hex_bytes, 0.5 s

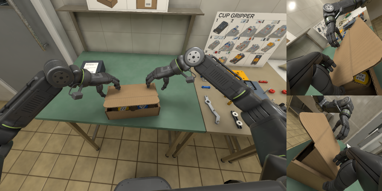R 59 401 379, -19 98 0, -98 -19 7, 55, tips 13 6 105, 17 74 105, 3 73 105, -10 73 102, -23 75 92. L -135 386 337, 19 98 8, -81 20 -55, 49, tips 12 -7 104, 18 -71 105, 3 -66 105, -10 -67 102, -23 -69 92. Base. Camera 1358, 0 77 63, 100 0 0

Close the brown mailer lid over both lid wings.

82E8148B6A187F56E54F280080080080D7F67FE8008008008008008007FD80C7FE9BA8328925797A380716180588C80E8017898037FF7528087FF7648017FA7747DC800800800
